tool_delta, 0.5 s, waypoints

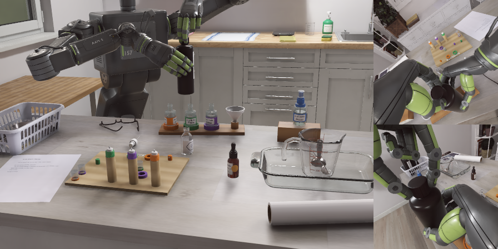R -15 293 1485, 71 62 33, 45 -4 -89, 48, tips 17 16 124, 22 79 126, 4 80 126, -13 76 122, -28 72 109. L -13 203 1483, -8 100 2, 19 0 98, 23, tips 16 -25 125, 23 -62 125, 6 -64 125, -10 -43 56, -22 -42 51. Base. Camera 512, -1 32 95, 100 3 0

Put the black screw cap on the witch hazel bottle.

R500500500500500500485t503552479i498470492m500481495r501494499l500500500 L500499502490500612485t500484496i499509497m500504499r500500500l501500500 B500500500
